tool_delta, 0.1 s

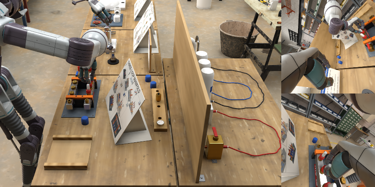R -292 1052 1695, 0 100 0, -58 0 -82, 15, tips 22 40 153, 30 75 155, 6 76 154. L -218 845 2076, 44 88 14, -55 15 82, 36, tips 21 -30 153, 30 -86 154, 6 -86 154. Base. Camera 1185, 0 56 83, 100 -1 0

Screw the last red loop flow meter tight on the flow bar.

R500500500500500500492t499504500i500494500m500495500 L500500500500500500501t500500500i500499500m500499500
